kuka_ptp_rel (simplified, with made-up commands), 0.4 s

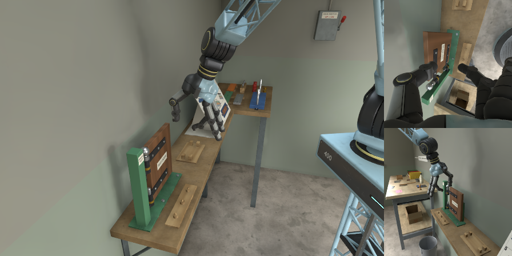R joints -32 28 -71 128 62 34 116, 576 -263 296, 34 -15 -93, -88 30 -37, 48, tips 0 -37 176, 30 125 157, 0 34 178, -30 122 159. Torso joints 616. Camera 633 537 668, -8 -89 -45, -99 10 -1

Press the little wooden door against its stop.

END
